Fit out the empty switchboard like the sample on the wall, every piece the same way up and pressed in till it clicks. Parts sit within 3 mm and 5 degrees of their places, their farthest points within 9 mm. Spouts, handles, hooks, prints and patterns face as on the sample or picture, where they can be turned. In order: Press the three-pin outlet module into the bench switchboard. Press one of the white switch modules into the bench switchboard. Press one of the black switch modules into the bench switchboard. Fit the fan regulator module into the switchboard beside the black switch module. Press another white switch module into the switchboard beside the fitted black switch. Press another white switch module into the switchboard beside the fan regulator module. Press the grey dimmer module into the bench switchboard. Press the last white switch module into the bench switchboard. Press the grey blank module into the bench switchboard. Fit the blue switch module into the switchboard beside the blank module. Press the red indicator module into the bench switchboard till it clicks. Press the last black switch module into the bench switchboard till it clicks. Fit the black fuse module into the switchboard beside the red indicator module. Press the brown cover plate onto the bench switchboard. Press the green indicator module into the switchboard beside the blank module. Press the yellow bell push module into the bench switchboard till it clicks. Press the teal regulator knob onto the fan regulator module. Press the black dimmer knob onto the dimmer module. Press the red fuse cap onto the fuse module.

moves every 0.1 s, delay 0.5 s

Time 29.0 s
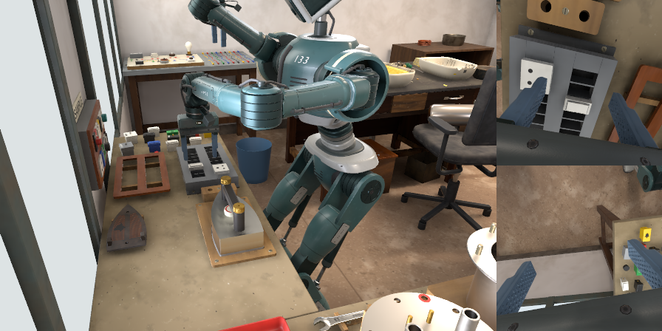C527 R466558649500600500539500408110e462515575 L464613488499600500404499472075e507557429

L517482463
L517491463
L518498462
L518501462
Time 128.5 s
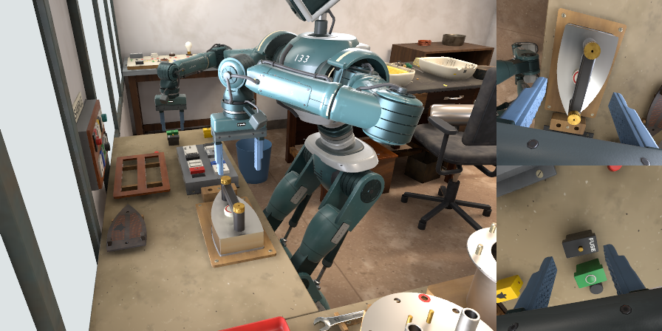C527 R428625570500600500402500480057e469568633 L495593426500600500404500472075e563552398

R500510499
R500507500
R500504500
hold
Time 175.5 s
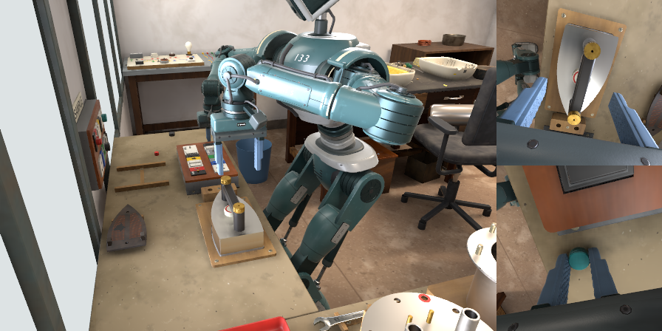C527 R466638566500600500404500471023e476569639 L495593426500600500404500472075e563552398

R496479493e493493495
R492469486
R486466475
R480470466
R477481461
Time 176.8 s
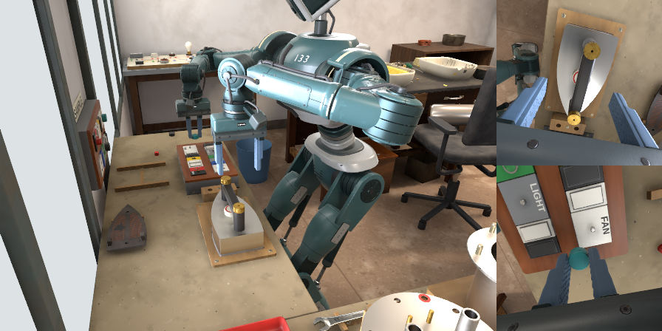C527 R452621541500600501404500471022e458568617 L495593426500600500404500472075e563552398

hold
R500503500
R500505500
R500506500
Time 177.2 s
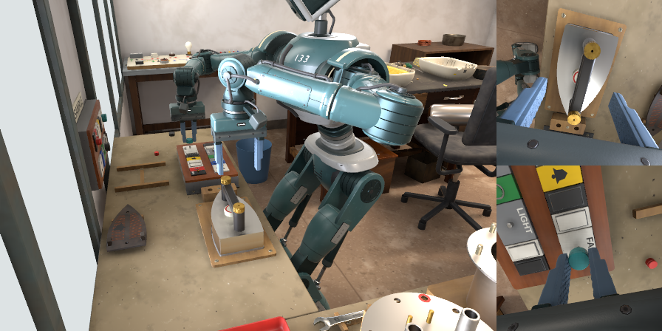C527 R449622536500600500404500471022e455569611 L495593426500600500404500472075e563552398

R500507500
R500507500
R500508500
R500510500
R500511500
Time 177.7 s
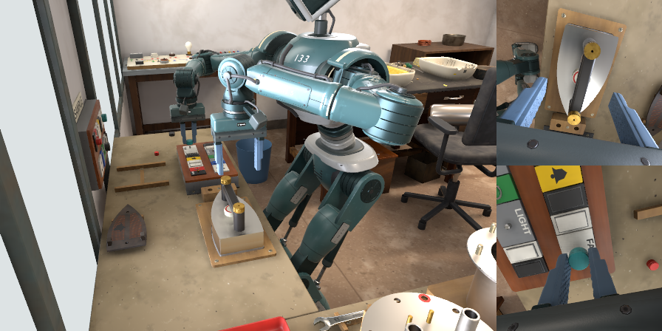C527 R449623536500600500404500471022e455570611 L495593426500600500404500472075e563552398

R500512500
R500514500
R500515500
hold
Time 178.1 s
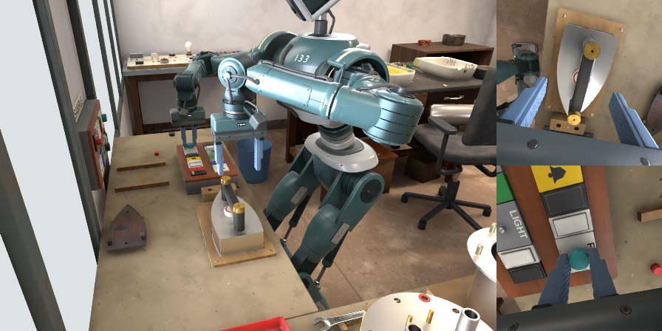C527 R449627536500600500404500471022e455571611 L495593426500600500404500472075e563552398

hold
hold
R500506500
R500499500
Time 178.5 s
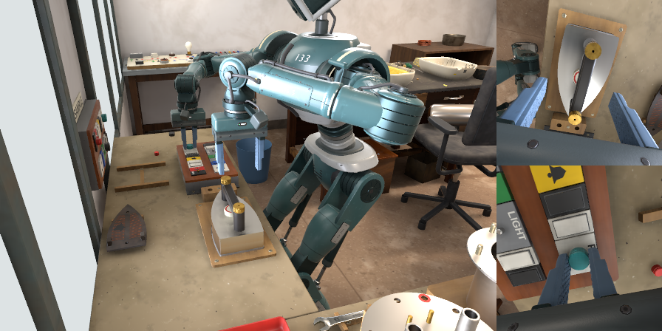C527 R449627536499600500404499471023e455572611 L495593426499600500404499472075e563552398

R500498500
hold
hold
hold
R500498500500500500511
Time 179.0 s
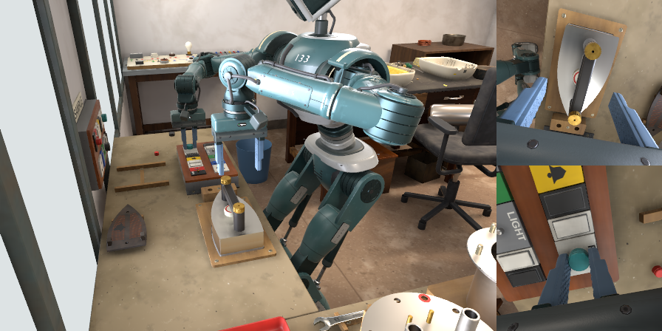C527 R449628536500600500404500471022e455572611 L495593426500600500404500472075e563552398

hold
hold
hold
hold
hold
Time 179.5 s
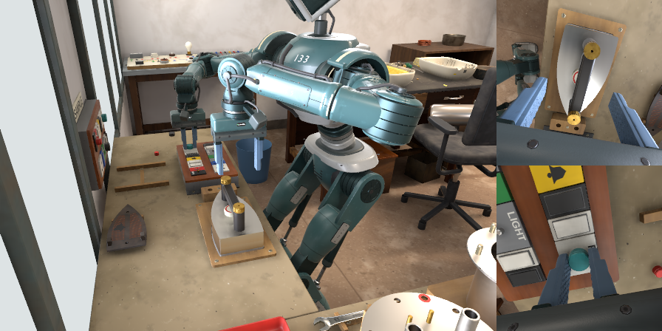C527 R449628536500600500404500471022e455572611 L495593426500600500404500472075e563552398

R498494504
R495488510e503491510
R489487523500500500503e508488520
R483490536
R480495545
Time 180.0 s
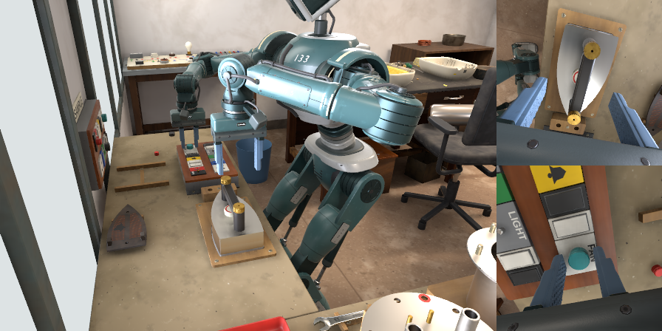C527 R449627536500600500404500471033e455572611 L495593426500600500404500472075e563552398

R478498548
R477500550
R476501551
R476501551
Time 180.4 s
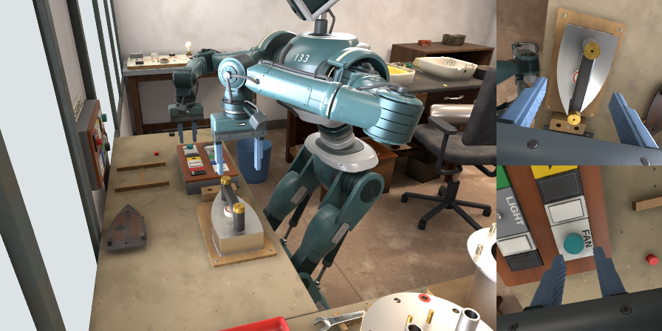C527 R447624539500600500404500471033e457569616 L495593426500600500404500472075e563552398

R476502550
R477504548
R480505545
R484505534
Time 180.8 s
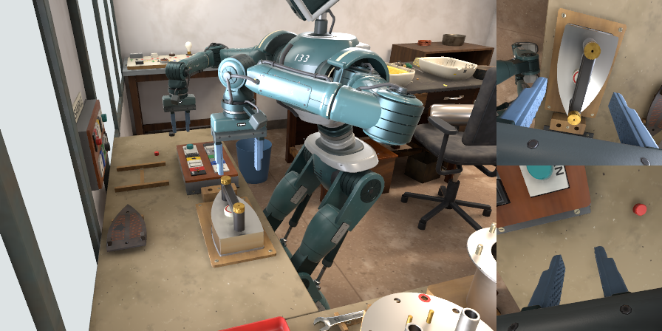C527 R437622561500600500404500471036e466566631 L495593426500600500404500472075e563552398

R490505521501500501500
R495504510
hold
hold
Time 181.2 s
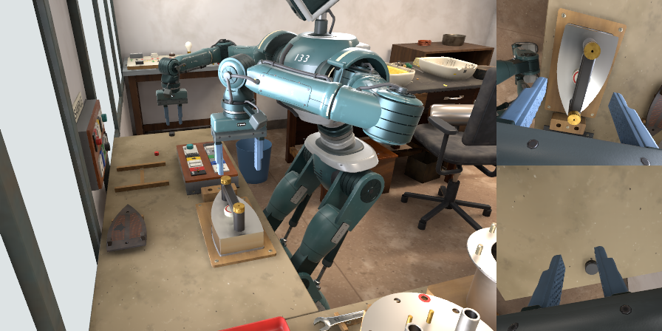C527 R427622580500600500404500471036e475564640 L495593426500600500404500472075e563552398

hold
hold
hold
R500500499
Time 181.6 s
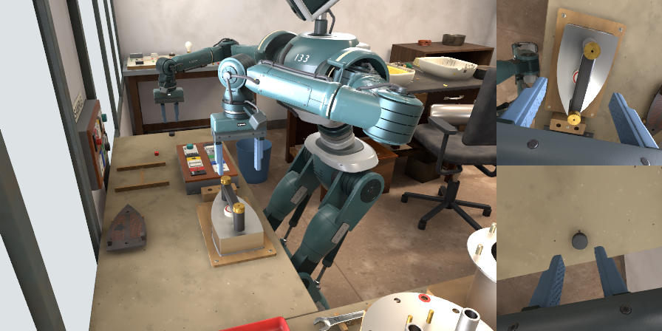C527 R421625593500600500404500471036e478563642 L495593426500600500404500472075e563552398

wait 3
R500504500
R500509500
R500515500
R500518500
R500519500
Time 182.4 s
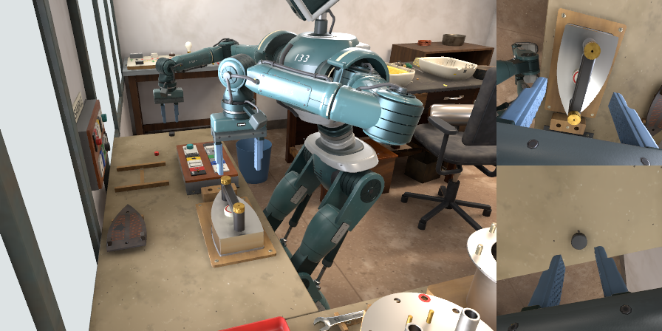C527 R421625593499600500404500471036e478563642 L495593426500600500404500472075e563552398

R500518501
R500515501
R500511500
R500507500
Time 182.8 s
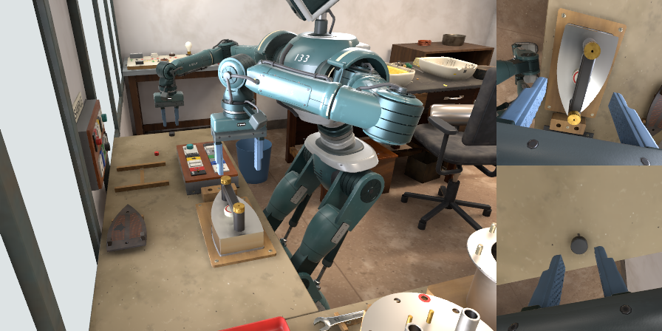C527 R421630593500600500404500471036e478564642 L495593426500600500404500472075e563552398

R500504500
hold
hold
R500500500500500500478
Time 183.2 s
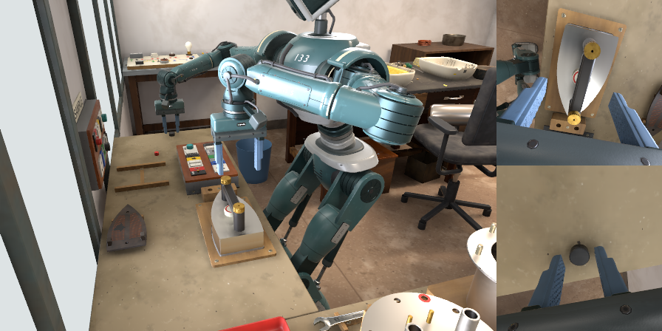C527 R421637593500600500404500471036e477566641 L495593426500600500404500472075e563552398

hold
hold
hold
hold
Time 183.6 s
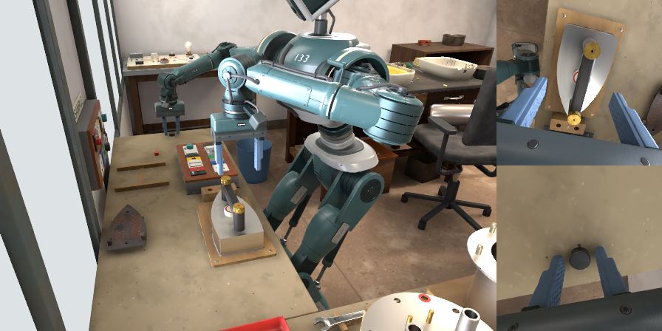C527 R421638593500600500404500471036e477566641 L495593426500600500404500472075e563552398

hold
R501497498
R503492495
R509482488
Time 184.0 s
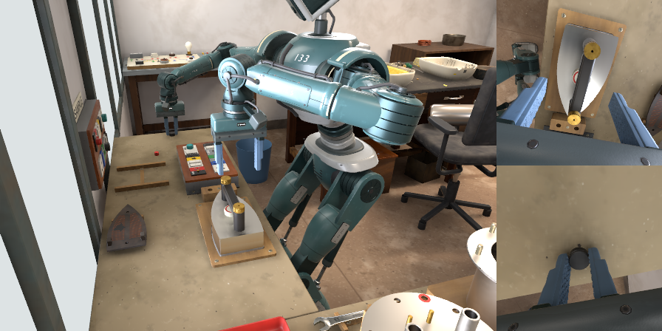C527 R421638593500600500404500471022e477566641 L495593426500600500404500472075e563552398

R515474480
R520469472e497491499
R524470468
R526477465
R525487465
R525494465
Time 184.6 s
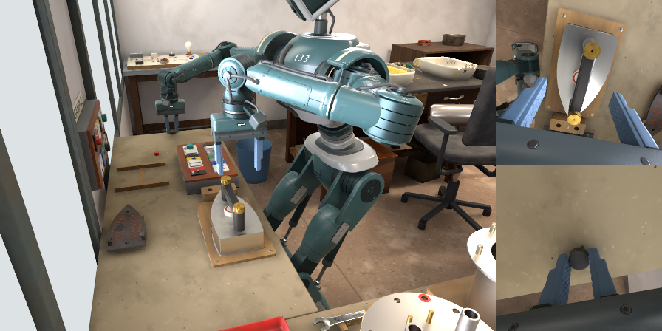C527 R423634590499600500404500471022e477566641 L495593426500600500404500472075e563552398

R525499465
R526501465
R526501465
R525501465499500500500
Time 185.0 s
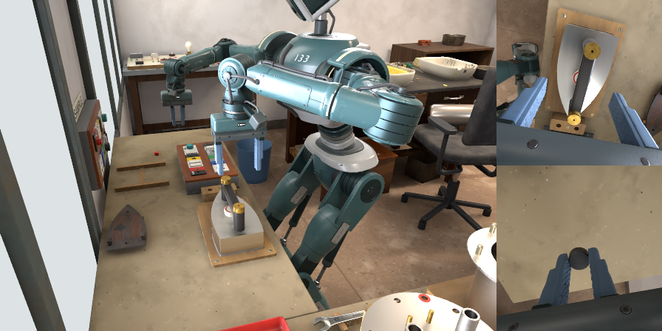C527 R433622577499600501404499471022e475563640 L495593426500600500404500472075e563552398

R525501465
R526502465e481505473
R526502466e481504469
R525502466e482505467
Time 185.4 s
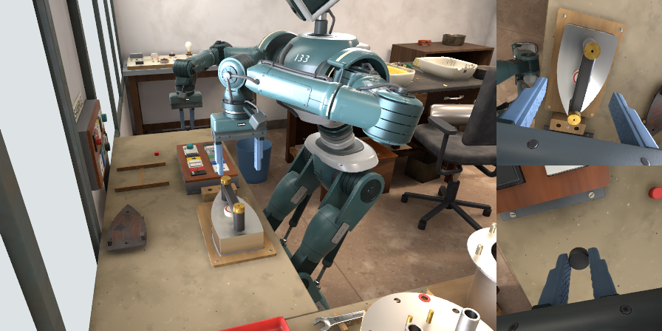C527 R444621562499600501404500471022e469565633 L495593426500600500404500472075e563552398

R525502466
R521502471
R517502477
R511501486
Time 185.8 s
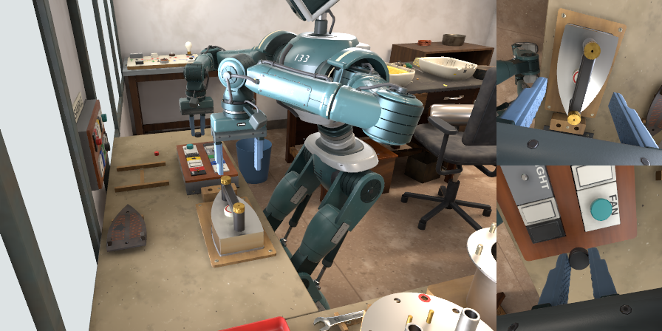C527 R456621547499600500404499471022e461568622 L495593426500600500404500472075e563552398

R505500493
R502500497499500499500
hold
R499500500500500500500
